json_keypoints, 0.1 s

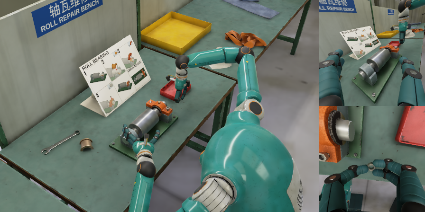R 416 -412 96, 1 0 -100, 0 -100 0, 8, tips 0 -16 129, 12 10 131, -12 8 131. L 458 -25 195, 50 -87 -7, -85 -47 -23, 126, tips 0 75 145, 12 -74 147, -12 -74 147. Base. Camera -19 957 1258, 28 -71 -65, -92 -39 2
{"right": {"points": [415.1, -411.7, 216.4, 416.1, -398.2, 96.3, 416.0, -426.1, 96.4], "thumb": [0.0, -15.7, 129.5], "index": [11.5, 10.2, 131.1], "middle": [-11.5, 8.4, 131.3]}, "left": {"points": [398.1, 79.2, 203.0, 395.4, -58.9, 177.6, 519.8, 9.5, 211.8], "thumb": [0.0, 75.2, 145.4], "index": [11.5, -74.1, 146.5], "middle": [-11.5, -74.1, 146.5]}, "base": [0.0, 0.0, 0.000]}

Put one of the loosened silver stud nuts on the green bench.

{"right": {"points": [396.0, -422.9, 162.4, 397.8, -414.0, 42.3, 394.0, -433.6, 42.4], "thumb": [0.0, -12.0, 127.8], "index": [11.5, 5.7, 128.6], "middle": [-11.5, 5.8, 129.1]}, "left": {"points": [398.5, 79.3, 203.0, 395.9, -58.9, 177.6, 520.3, 9.7, 211.7]}, "base": [-0.1, -0.1, 0.000]}
